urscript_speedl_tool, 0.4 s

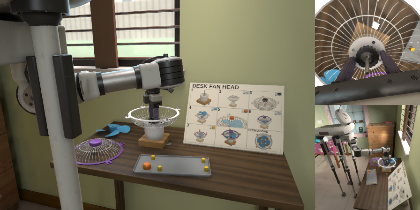R -25 348 1076, 0 100 0, 31 0 -95, 62. Base. Camera 1234, -1 26 97, 100 2 0

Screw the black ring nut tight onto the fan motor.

speedl(in_tool([0.000, 0.000, 0.000, 0.01, 0.00, -2.22]), a=5)
rq_move(112)
set_base([0.000, 0.000, 0.000])
